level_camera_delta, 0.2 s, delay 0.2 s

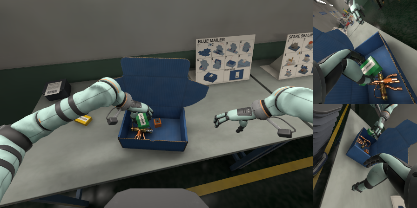R 276 432 260, 0 100 0, -94 0 34, 66, tips 12 0 105, 18 78 106, 3 79 105. L -59 443 303, 0 100 0, -95 0 -30, 40, tips 13 -12 104, 17 -64 105, 3 -65 105. Base. Head 0 45. Camera 1443, 0 75 66, 100 0 0

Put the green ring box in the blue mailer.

R500500500500500500499t500500500i500499500m500500500 L597503483500525500485t501487498i500510499m500505499 B500500500
